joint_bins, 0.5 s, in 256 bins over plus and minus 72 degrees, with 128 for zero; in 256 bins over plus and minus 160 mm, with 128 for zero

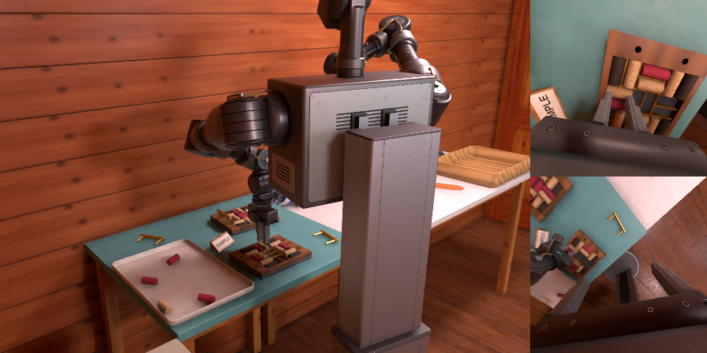R joints 120 26 -113 137 -65 12 -146, 382 -181 351, 0 0 -100, -27 -96 0, 110. L joints 74 2 -113 79 -64 -11 -88, 471 39 54, 0 0 -100, -97 -25 0, 24. Torso joints 915. Base. Camera -852 640 766, 86 -40 -32, -42 -91 -1

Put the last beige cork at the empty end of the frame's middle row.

128 128 128 128 128 128 128 255 130 151 123 160 131 117 134 130 128 128 128 128
